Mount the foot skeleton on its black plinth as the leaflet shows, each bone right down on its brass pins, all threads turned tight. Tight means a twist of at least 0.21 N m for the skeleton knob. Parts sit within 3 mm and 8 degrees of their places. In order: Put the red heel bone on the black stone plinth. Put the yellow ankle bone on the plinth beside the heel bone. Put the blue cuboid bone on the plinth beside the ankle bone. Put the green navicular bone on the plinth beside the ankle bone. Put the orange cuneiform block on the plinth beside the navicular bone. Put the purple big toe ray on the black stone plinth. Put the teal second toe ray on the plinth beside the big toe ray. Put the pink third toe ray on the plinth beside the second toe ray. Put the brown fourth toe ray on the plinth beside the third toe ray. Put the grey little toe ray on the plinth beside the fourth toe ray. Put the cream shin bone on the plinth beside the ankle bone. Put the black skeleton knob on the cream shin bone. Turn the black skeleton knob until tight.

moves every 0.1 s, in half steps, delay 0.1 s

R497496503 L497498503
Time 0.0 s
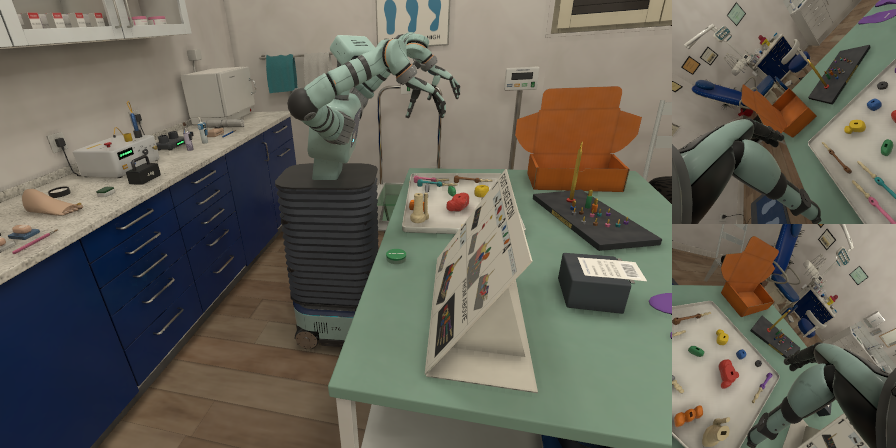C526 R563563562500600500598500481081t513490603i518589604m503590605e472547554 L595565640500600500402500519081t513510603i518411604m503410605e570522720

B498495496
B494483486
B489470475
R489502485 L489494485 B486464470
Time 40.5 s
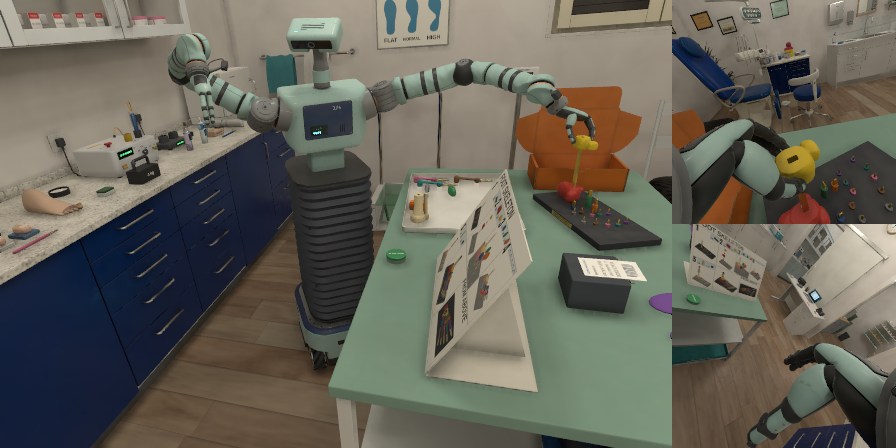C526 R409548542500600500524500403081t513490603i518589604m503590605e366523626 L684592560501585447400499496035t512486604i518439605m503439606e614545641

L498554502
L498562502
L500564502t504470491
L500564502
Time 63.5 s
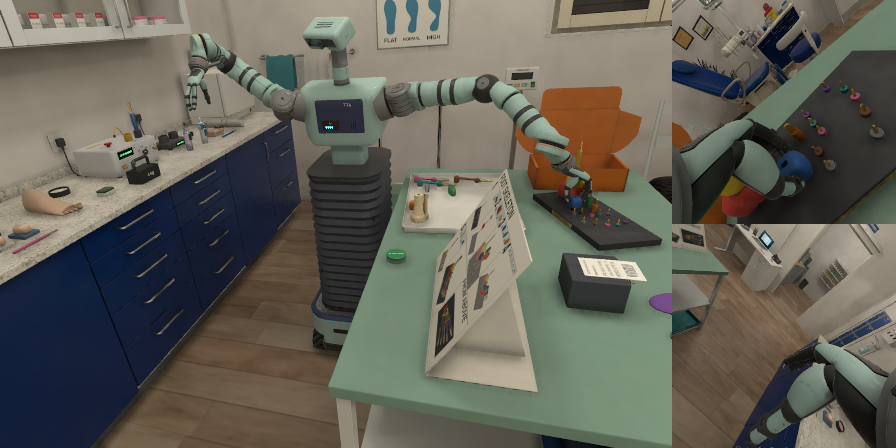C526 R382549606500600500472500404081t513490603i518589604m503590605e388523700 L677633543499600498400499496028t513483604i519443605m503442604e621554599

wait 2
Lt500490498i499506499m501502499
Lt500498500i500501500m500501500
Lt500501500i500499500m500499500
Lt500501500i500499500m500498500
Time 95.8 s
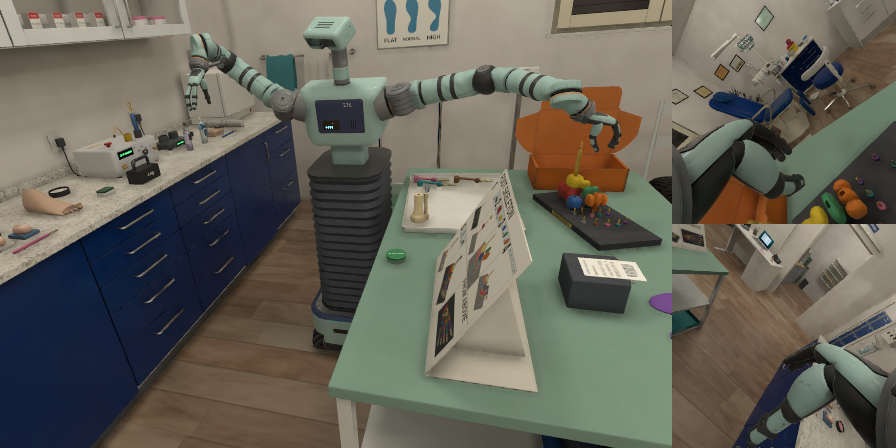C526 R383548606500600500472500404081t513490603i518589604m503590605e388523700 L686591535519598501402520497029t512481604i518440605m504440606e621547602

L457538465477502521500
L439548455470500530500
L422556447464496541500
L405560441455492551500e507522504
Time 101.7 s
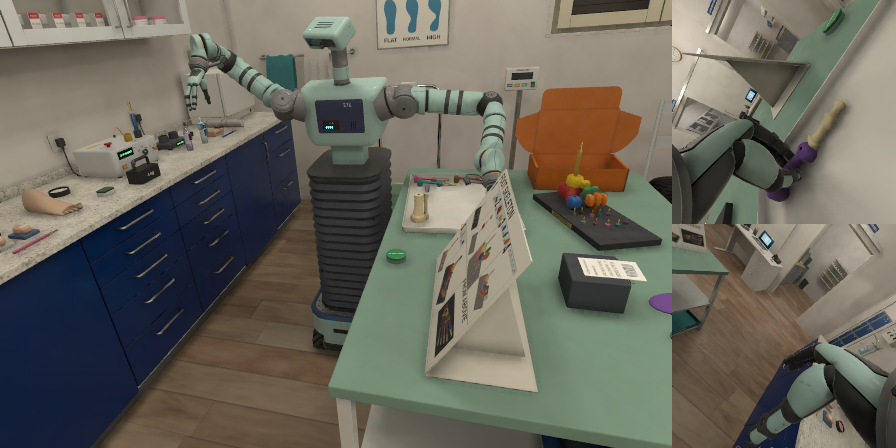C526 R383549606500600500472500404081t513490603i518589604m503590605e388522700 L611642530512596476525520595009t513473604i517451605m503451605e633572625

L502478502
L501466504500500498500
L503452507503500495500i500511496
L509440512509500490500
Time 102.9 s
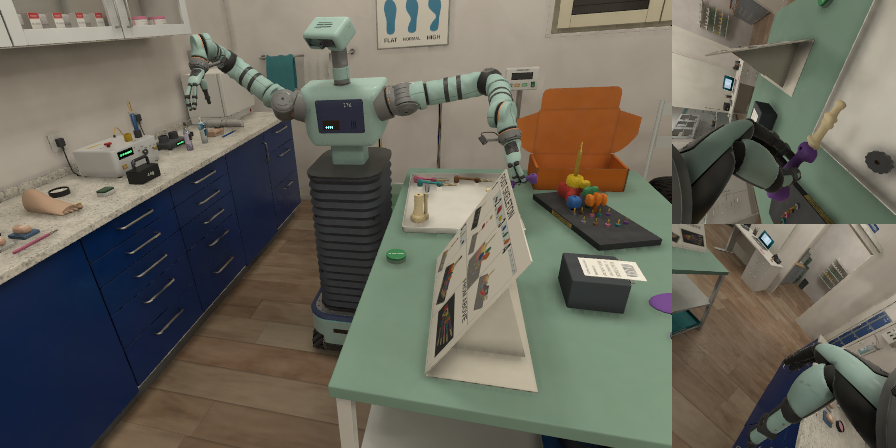C526 R383549606500600500472500404081t513490603i518589604m503590605e388522700 L631609536543590499528488595009t513473604i518451605m503451605e633553629

L577430505512498484500
L578430510507500487500
L579430512504500491500
L580430516
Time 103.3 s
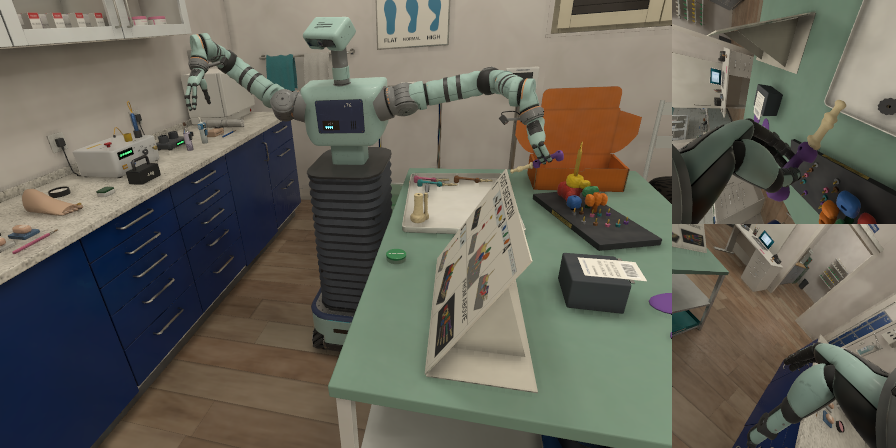C526 R383549606500600500472500404081t513490603i518589604m503590605e388522700 L648594537553585506526477594009t513473604i518451605m503451605e633552628

L577430522498498502500
L575430532495498505500
L570430545491500510500
L560434559489500514500
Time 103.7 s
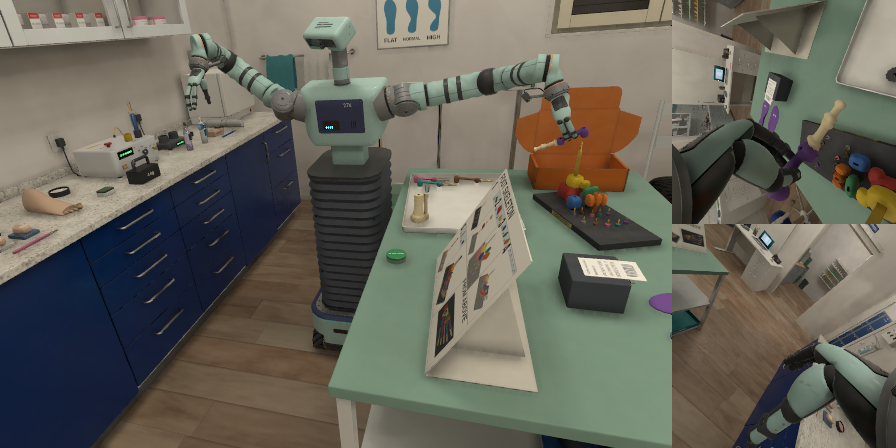C526 R383549606500600500472500404081t513490603i518589604m503590605e388522700 L666578542551586505526480594009t513473604i518451605m503451605e633554629

L547440574486498517500e511518533
L533450588485498521500
L516466598484500525500
L499480600482500527500
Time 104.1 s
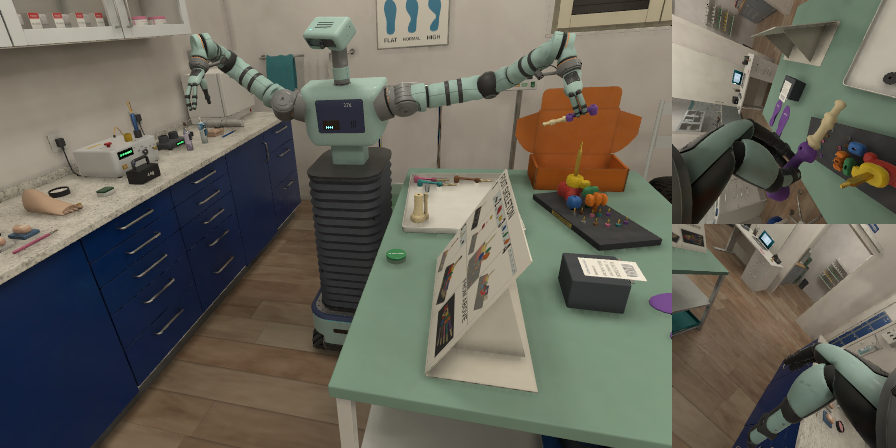C526 R383548606500600500472500404081t513490603i518589604m503590605e388522700 L674567556539592496528493596009t513473604i518451605m503451605e635557635

L489496594482498525500
L486510581484498523500
L487522558487500522500
L489526539490500518500
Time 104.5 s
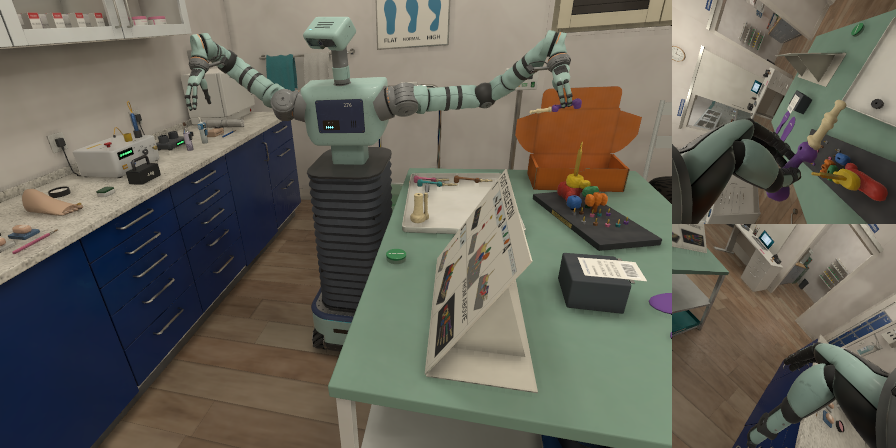C526 R383549606500600500472500404081t513490603i518589604m503590605e388522700 L672566575522596482527511596009t513473604i518451605m503451605e637569650

L493524523493500513500
L496520509496500509500
L497510503
hold
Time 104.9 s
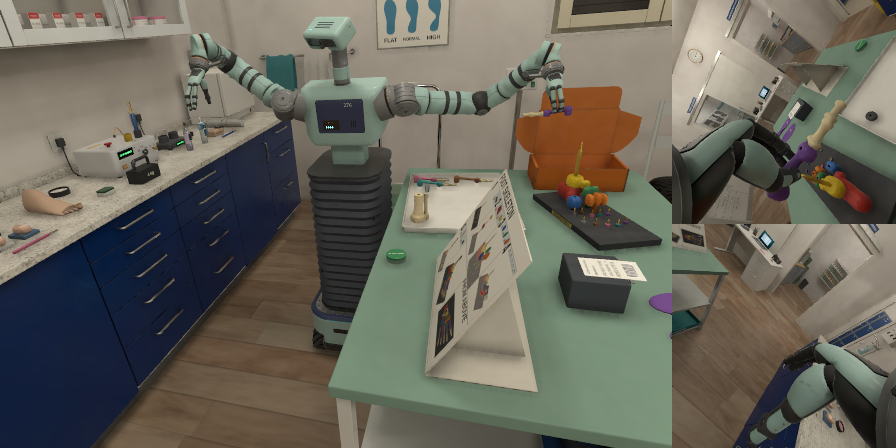C526 R383548606500600500472500404081t513490603i518589604m503590605e388522700 L670572580512596476525520595009t513473604i518451605m503451605e635577656

Lt501485495m501507497
hold
hold
B505500500
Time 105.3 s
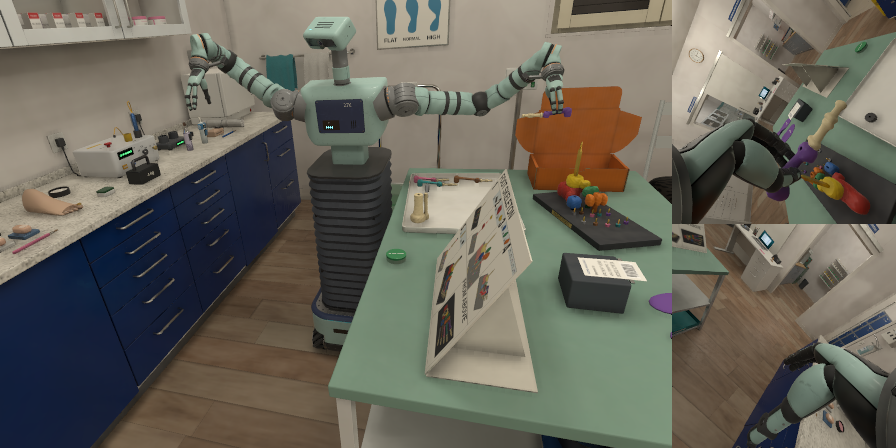C526 R383548606500600500472500404081t513490603i518589604m503590605e388522700 L670572580512596476525520595009t513473604i518452605m504451605e635577656

B514500500
B523500500
B531500499
B538500499
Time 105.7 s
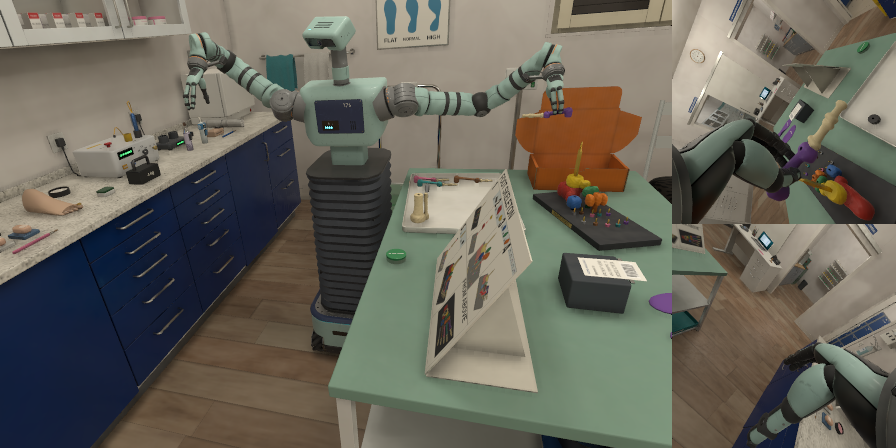C526 R382548603500600499472499404081t513490603i518589604m503590605e387522695 L669572577512596476525521595009t513473604i518452605m504451605e634576650

B546500500
B552500500
B558499499
B562499499
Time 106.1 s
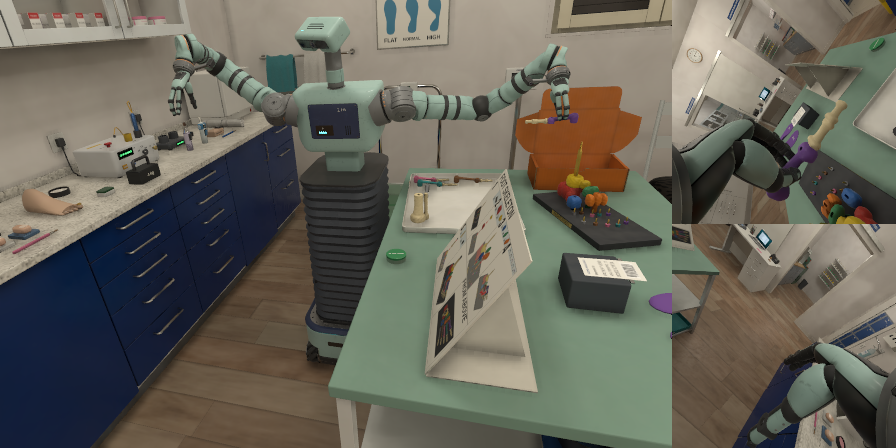C526 R376548583500600499472500404081t513490603i518589604m503590605e381522676 L663572556512596476526520595009t513473604i518452605m504451605e628576631

B566500499
B567500499
B568500499
B568500499
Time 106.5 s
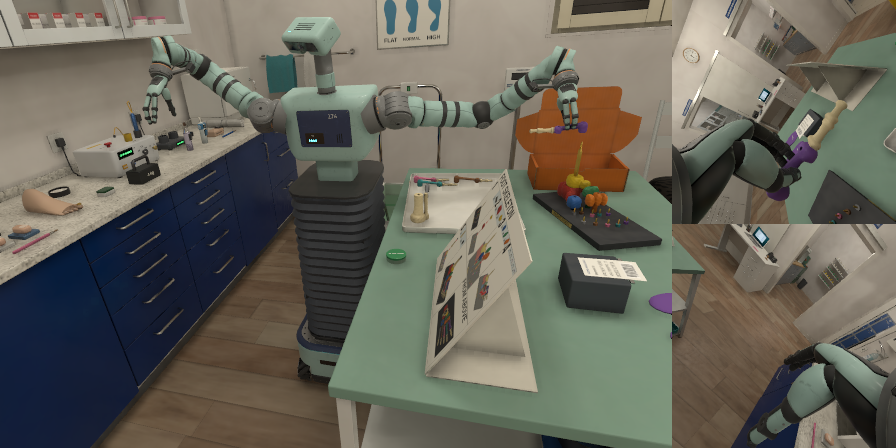C526 R367549555500600500472500404081t513490603i518589604m503590605e373522649 L655572528512596476526520594009t513473604i518452605m504451605e620577603

B567499500
B564499500
B560500499
B556500499
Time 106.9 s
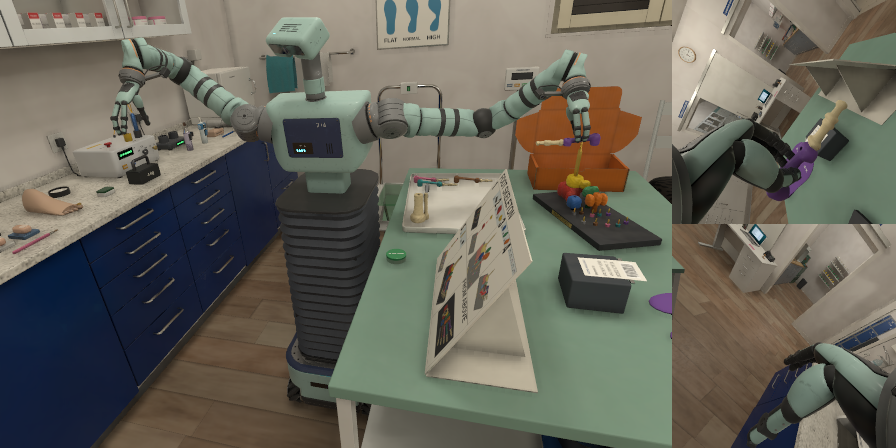C526 R359549526500600500472500404081t513490603i518589604m503590605e365522621 L646572499512596476526520595009t513473604i518452605m504451605e612577575

B550500499
B543500500
B536500500
B527500500
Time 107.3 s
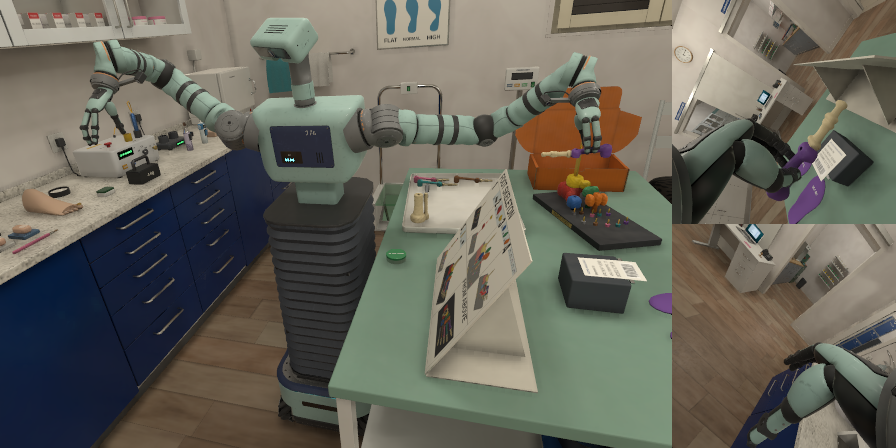C526 R352549505500600500472500404081t513490603i518589604m503590605e359522600 L639572477512597477526520594009t513473604i518452605m504451605e605577553

B518500500
B510500500
hold
hold
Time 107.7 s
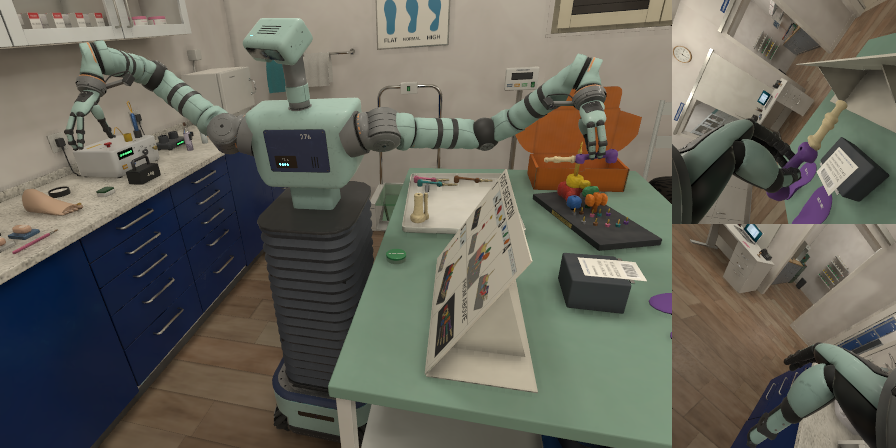C526 R349549496500600500472500404081t513490603i518589604m503590605e356522591 L637572468512596476526520594009t513473604i518452605m504451605e603577545

hold
hold
hold
hold
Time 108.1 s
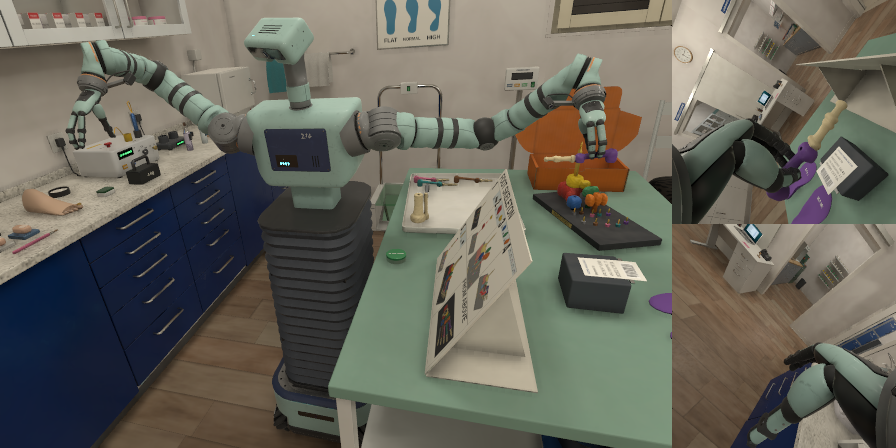C526 R350548497500600500472500404081t513490603i518589604m503590605e356522591 L637572469512596476526520594009t513473604i518452605m504451605e603577544

hold
hold
L508492510500492500500
L516490518500484500500
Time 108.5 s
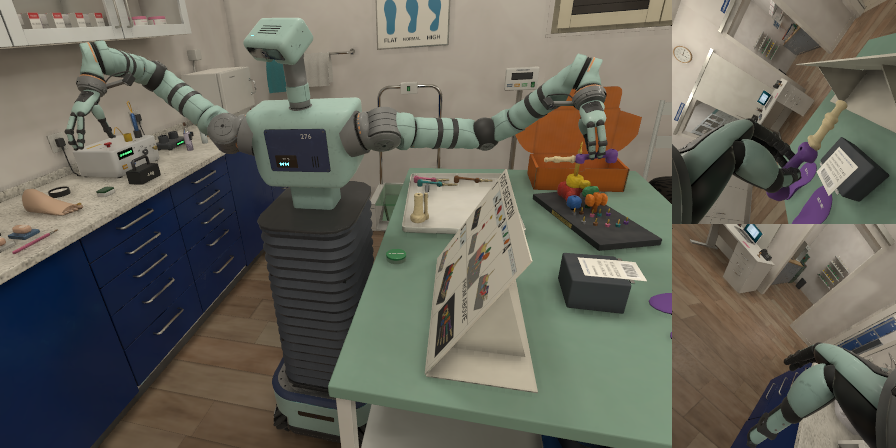C526 R350549497500600500472500404081t513490603i518589604m503590605e356522591 L637572469512596476525520595009t513473604i518452605m504451605e603576545

L523498524500478500500
L530510530500472500500
L536520533500468500500
L539526536500466498500
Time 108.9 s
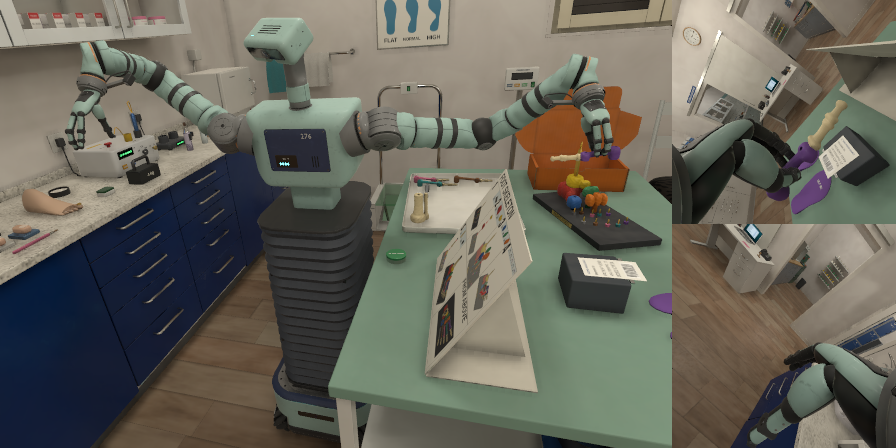C526 R350549497500600500472500404081t513490603i518589604m503590605e356522591 L642573474515597479510520597009t513473604i518452605m504451605e602578548

L541528536500464498500
L541530536500462500500
L539530536500462500500
L537530535500462498500
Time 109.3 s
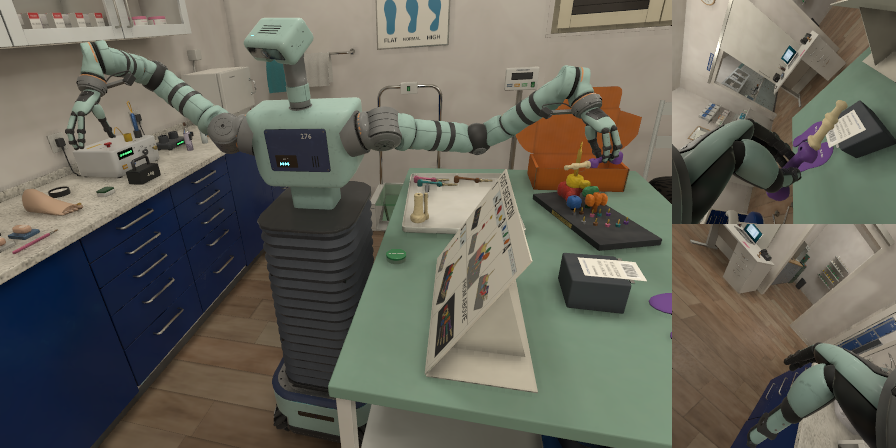C526 R350548497500600500472500404081t513490603i518589604m503590605e356522591 L653581482521597484480520596009t513473604i519452605m504451605e599584555

L538532533500464498500e490528510
L538534533500464500500
L538534533500462500500
L539534534500462498500
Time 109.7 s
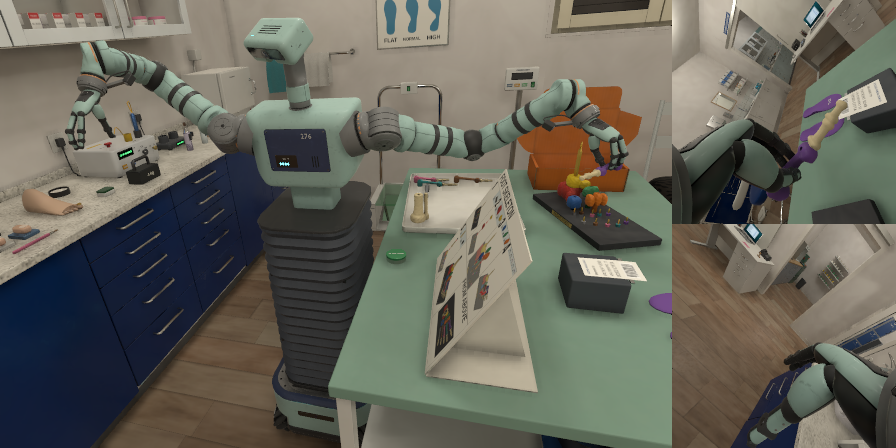C526 R350549497500600500472500404081t513490603i518589604m503590605e356522591 L661588489524597490457520588009t513473604i519452605m504451605e598588557

L538534533500464498500t502485495
L538534531500464498500
L538534531500462500500
L538536531500462500500
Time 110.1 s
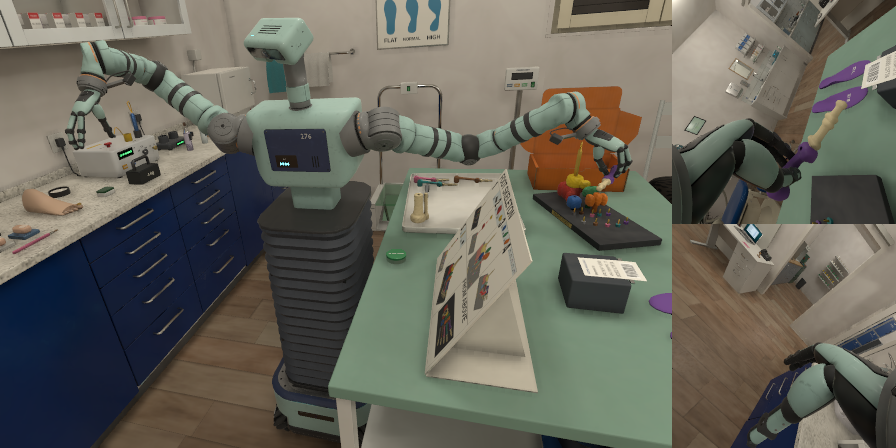C526 R350548497500600500472500404081t513490603i518589604m503590605e356522591 L670596497527596497434520572009t513473604i519452605m504451605e596592558

L538536531500464498500
L536536531500464498500
L536536531500462500500
L536536529500462500500
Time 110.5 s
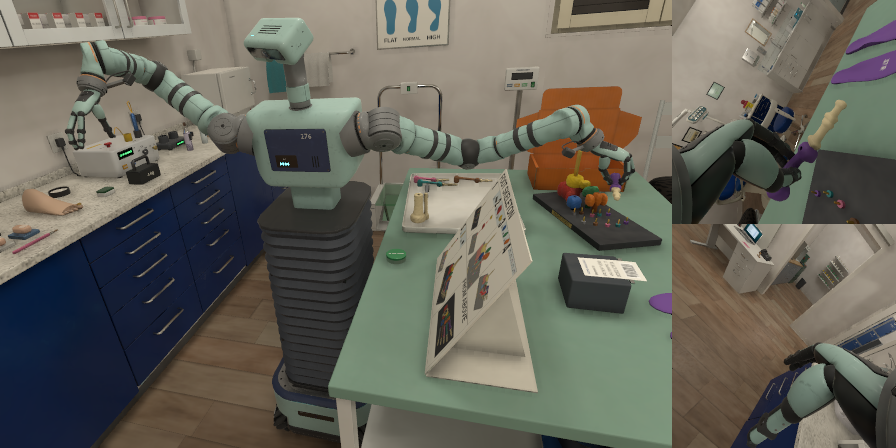C526 R350548497500600500472500404081t513490603i518589604m503590605e356522591 L678605504526596505416520551009t513473604i519452605m504451605e595595557

L536538529500464498500
L536540529500464498500
L535540528500462500500
L533540528500462500500
